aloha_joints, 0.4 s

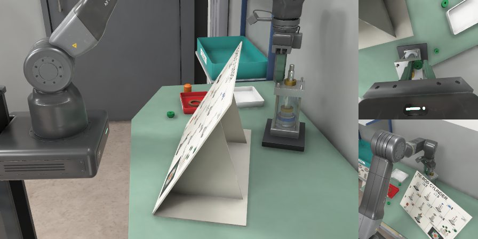R joints -10 46 63 0 71 31, 665 45 176, 0 0 -100, 34 94 0, 28. Torso joints 502. Base. Camera 373 -956 531, 1 90 -44, 100 -2 -2
[-0.182, 0.811, 1.091, 0.000, 1.239, 0.533, 0.26, 0.502, 0.000, 0.000, 0.000]

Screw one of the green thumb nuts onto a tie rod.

[-0.181, 0.813, 1.090, 0.000, 1.239, 0.208, 0.00, 0.502, 0.000, 0.000, 0.000]
